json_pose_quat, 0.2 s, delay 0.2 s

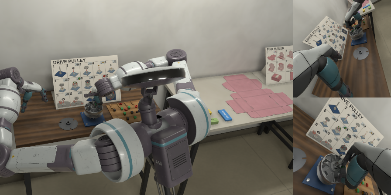R 660 -118 105, 1 -12 -99, 93 -36 5, 1, tips 24 42 133, 27 71 135, 9 56 79. L 784 217 152, 0 0 -100, -23 97 0, 119, tips 22 14 152, 30 -129 154, 5 -130 155. Camera -622 759 1326, 58 -57 -59, -62 -77 13
{"right": {"position": [0.660, -0.118, 0.105], "rotation": [0.052, 0.824, 0.563, -0.032], "gripper": 0.001, "thumb": [0.024, 0.042, 0.133], "index": [0.027, 0.071, 0.135], "middle": [0.009, 0.056, 0.079]}, "left": {"position": [0.784, 0.217, 0.152], "rotation": [0.001, 0.117, -0.993, -0.002], "gripper": 0.119, "thumb": [0.022, 0.014, 0.152], "index": [0.030, -0.129, 0.154], "middle": [0.005, -0.130, 0.155]}}

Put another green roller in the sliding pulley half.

{"right": {"position": [0.661, -0.118, 0.103], "rotation": [0.052, 0.824, 0.563, -0.031], "gripper": 0.000, "thumb": [0.024, 0.048, 0.130], "index": [0.028, 0.067, 0.134]}}
